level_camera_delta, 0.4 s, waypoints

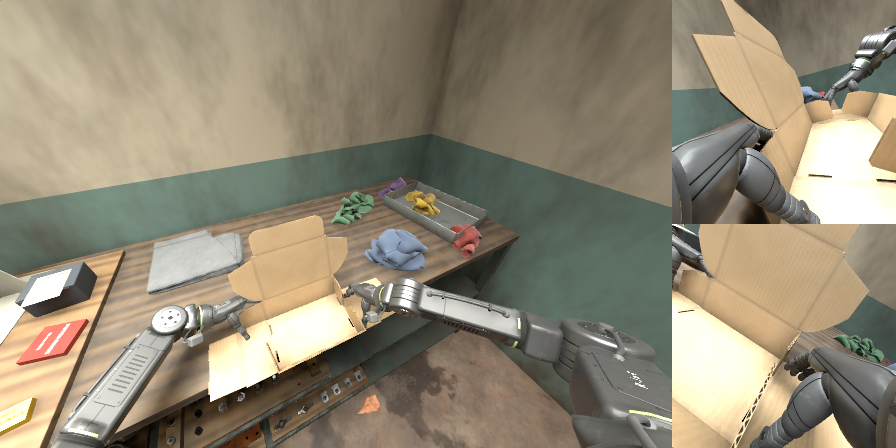R 54 581 380, -27 96 -3, -47 -11 88, 81, tips 14 -11 103, 18 89 104, 4 89 105, -10 90 102, -24 88 86. L -222 584 352, 62 78 1, -44 36 -82, 81, tips 16 10 103, 17 -88 104, 3 -90 105, -10 -90 102, -24 -88 86. Base. Head -13 36. Camera 1413, 0 59 81, 100 0 0

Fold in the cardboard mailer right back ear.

R515498508502506508500t499500500i500500500m500499500r500500500l500500500 L502512499503501498500t475506492i500505502m500500499r500500500l500500500 B500500500
